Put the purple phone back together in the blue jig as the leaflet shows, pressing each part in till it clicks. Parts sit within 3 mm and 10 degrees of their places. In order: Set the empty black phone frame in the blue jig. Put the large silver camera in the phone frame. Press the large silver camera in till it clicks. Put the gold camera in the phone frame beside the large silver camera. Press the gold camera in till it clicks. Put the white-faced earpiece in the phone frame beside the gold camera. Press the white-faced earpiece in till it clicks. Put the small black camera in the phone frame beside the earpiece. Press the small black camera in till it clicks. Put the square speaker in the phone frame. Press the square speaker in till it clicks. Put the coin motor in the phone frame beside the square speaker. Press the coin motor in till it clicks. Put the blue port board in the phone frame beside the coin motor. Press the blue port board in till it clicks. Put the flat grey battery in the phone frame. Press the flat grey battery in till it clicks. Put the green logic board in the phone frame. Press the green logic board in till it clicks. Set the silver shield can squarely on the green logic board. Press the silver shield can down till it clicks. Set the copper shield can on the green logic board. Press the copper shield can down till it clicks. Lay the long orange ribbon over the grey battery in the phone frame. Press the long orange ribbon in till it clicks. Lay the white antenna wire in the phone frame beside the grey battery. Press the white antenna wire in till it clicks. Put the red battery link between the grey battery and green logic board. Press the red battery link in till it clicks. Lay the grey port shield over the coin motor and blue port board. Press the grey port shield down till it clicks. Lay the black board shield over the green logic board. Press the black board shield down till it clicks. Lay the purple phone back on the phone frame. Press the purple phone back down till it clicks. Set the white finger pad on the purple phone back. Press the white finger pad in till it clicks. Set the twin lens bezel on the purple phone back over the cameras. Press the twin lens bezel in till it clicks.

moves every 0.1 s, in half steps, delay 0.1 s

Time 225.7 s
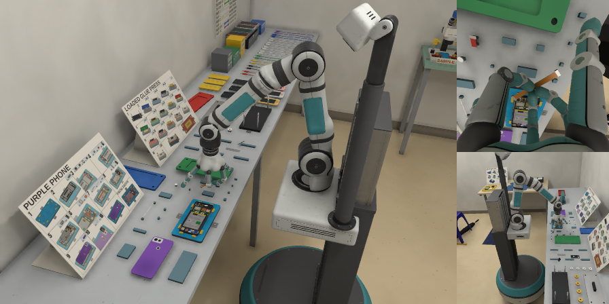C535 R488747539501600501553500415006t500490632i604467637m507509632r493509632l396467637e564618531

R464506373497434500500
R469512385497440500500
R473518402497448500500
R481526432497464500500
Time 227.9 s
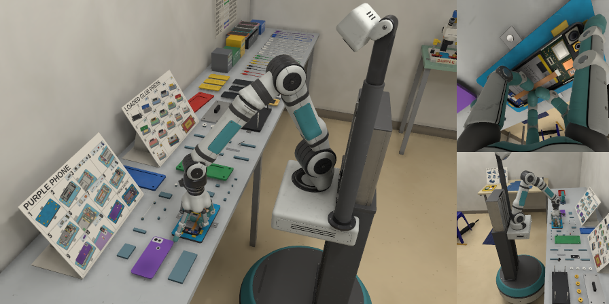C535 R477758501500600500594500467010t500487632i608466634m508510632r492510632l393465634e547624520

Ri502499498
Ri504498496l496499496
Rl497499497
hold
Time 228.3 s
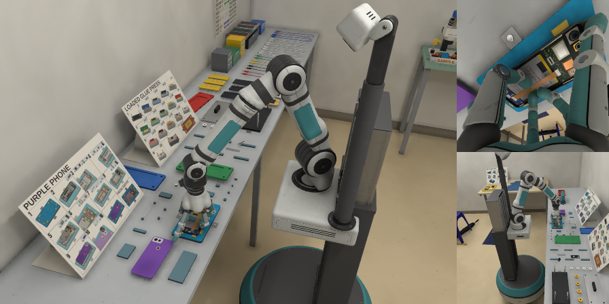C535 R477758501500600500594500467015t500484632i608465634m509513632r491513632l389464631e547624520

Rt500498501
R504494501
R504490501
R501486501t500500501
R500484500t500501500
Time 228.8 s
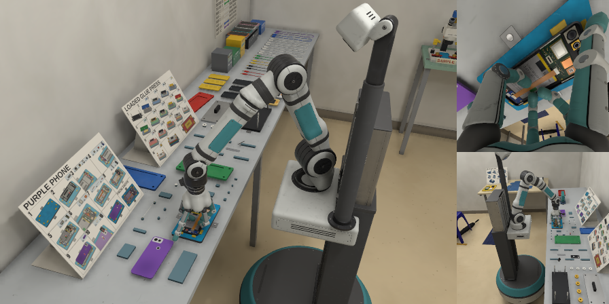C535 R478757501500600500594500467017t500483633i608465634m510513633r491513633l389464631e548624520

R501488501
hold
hold
hold
R510490498499500499500t500498500m502502500r498502500
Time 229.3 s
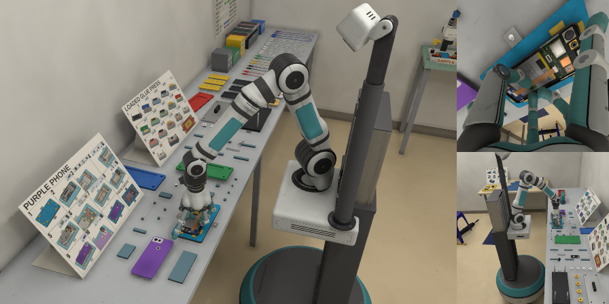C535 R477755501500600500595500467017t500483633i608465634m510513633r491513633l388464631e549623521

R517484496498500496500
R521500495498500493500
R520522496497500492500
R514530499l498499498
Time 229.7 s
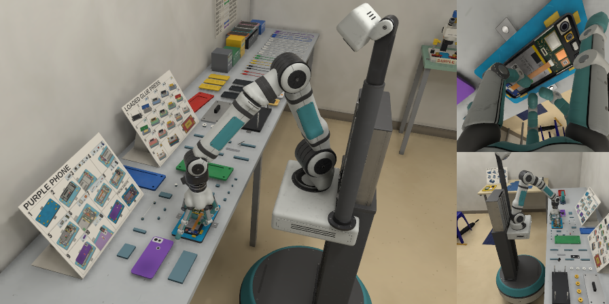C535 R481755500504600499594496467021t500482633i608465634m511515633r489515633l388464631e550623521

R507526501
R504524501
R504528501500500497500t500498501m500501501l500500499
R504528501t500497503m501502503r499502503
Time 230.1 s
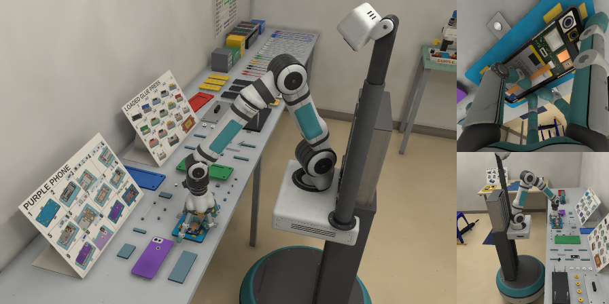C535 R481759500504600498594495467018t500483630i608465633m510514630r490514630l387463629e548624520

R506522500i502499498
R506500500t500496505i501500499m502503505r498503505
R504478501t500496506m502504506r498504506l498499498
R504478501t500496506i504499496m502504505r498504505l498499498
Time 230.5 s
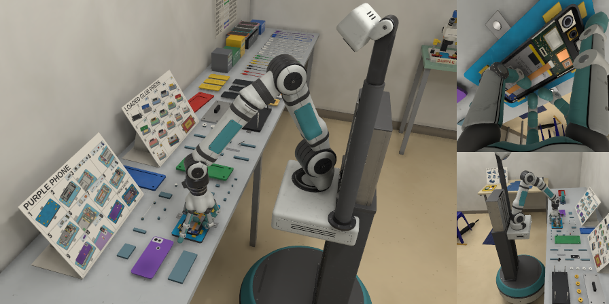C535 R482758500506600498594494467021t500481632i607465634m511515632r489514632l391465633e548624520

R503486503t500500502i507498493m500501501r500501501
Rt500502498m500499498r500499498
Rl496499496
Ri504499496
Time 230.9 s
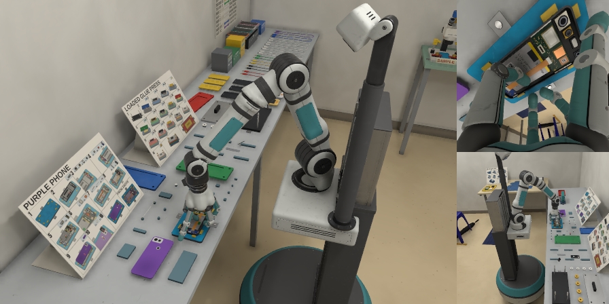C535 R482756500506600498594493467024t500480634i609465633m512516634r489516634l392465633e550623521

hold
R497488503500506503500t500503500m498497500r502497500
R492468506500518503500t500503498i503499497m498498498r502498498
R479456514502536504500t500501500i504499496m499499500r501499500
R466456520503558506500t500501500m499500500r501500500
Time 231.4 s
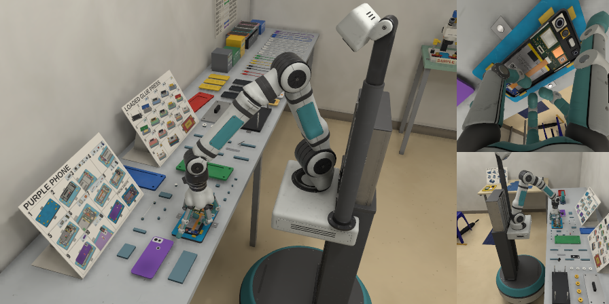C535 R481753500505600498592495462019t500483632i609465633m510514632r490514632l392465633e551622522

R455464526504576504500t500505498i502499498m497496498r503496498l497499498
R450472528503584503500t500501501i504498496m500500501r500500501l496498496
R446482529503588503500t500502499i504499497m499498499r501498499
R446488529503590503500t500498501i503499497m501501501r499501501l497499497
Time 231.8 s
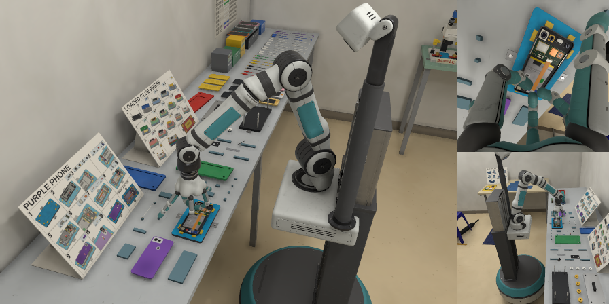C535 R471745505501600499560498420013t500486631i609465633m509512631r492512631l390464632e551622523

R446492529501592501500t500499501i503499497m500500501r500500501
R448496531500592500500
R446498532500590500500
R446498529500590500500
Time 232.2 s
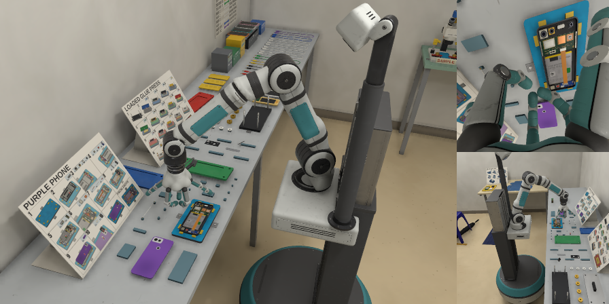C535 R459743511500600500496500400015t500485633i612464630m509513633r491513633l387463629e544625524

R446498529501590501500
R448498531501590501500
R448498531500590500500
R446500529500590500500
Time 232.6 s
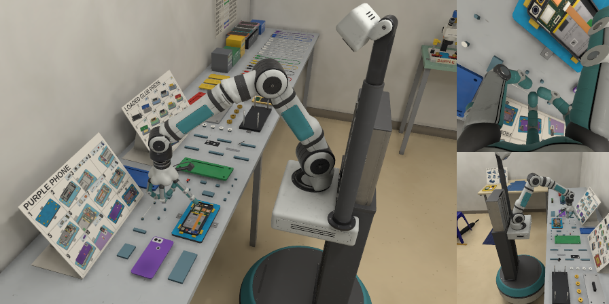C535 R447743518500600500434500425015t500485633i612463629m509512633r491512633l387463629e535630526

R446502529500590500500
R448502531500592503500
R452504529500586503500
R456508525501576501500
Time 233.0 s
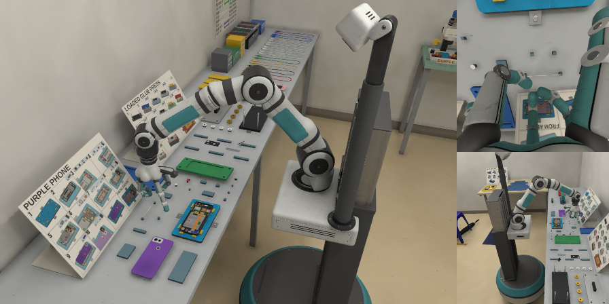C535 R434744524500600500401500485015t500485633i612463629m509512633r491512633l387463629e526636528

R466514520500558500500
R478522512499538501500
R490520508500522503500
R499510504
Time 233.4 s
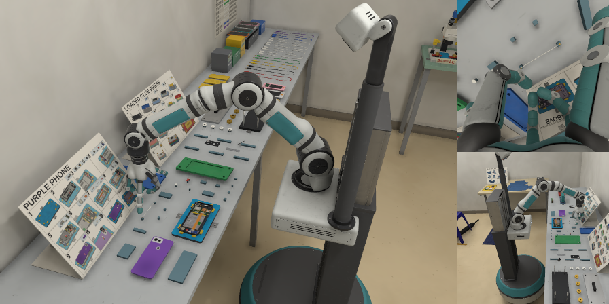C535 R426747528500600500404501529015t500485633i612463629m509512633r491512633l387463629e519642529

hold
hold
hold
hold
R511506483
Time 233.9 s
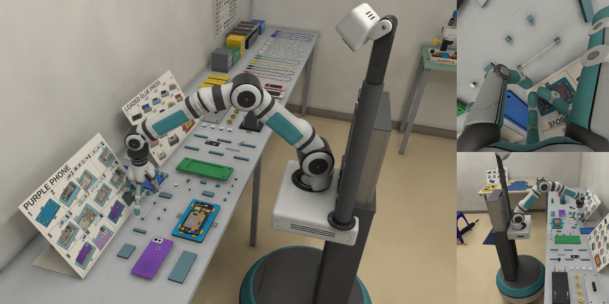C535 R426749528500600500406499533015t500485633i612463629m509512633r491512633l387463629e519643529

R518516462
R521530457500500500500
R520544464
R513542477
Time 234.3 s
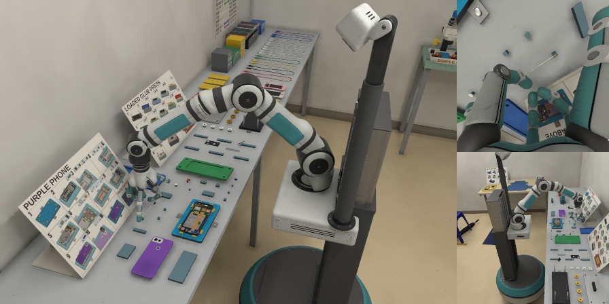C535 R429753522500600500406500533015t500485633i612463629m509512633r491512633l387463629e519642527

R508528488
R504512496
hold
hold
